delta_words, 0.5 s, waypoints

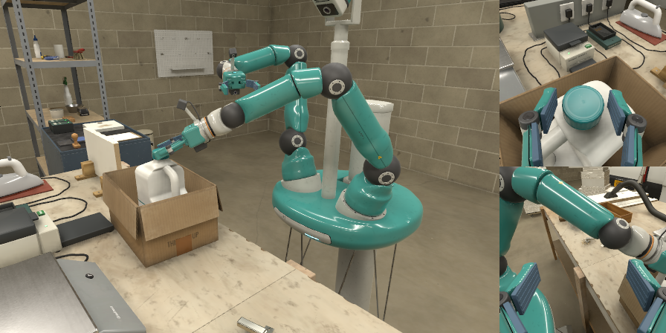R -23 135 1124, 29 20 -93, -96 3 -29, 96. L -257 283 943, -90 42 -8, -9 0 100, 60. Camera 559, 0 33 94, 100 0 0

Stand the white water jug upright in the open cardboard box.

R right 0 L right 52 up 45 away 5 tipaway 0 open 36
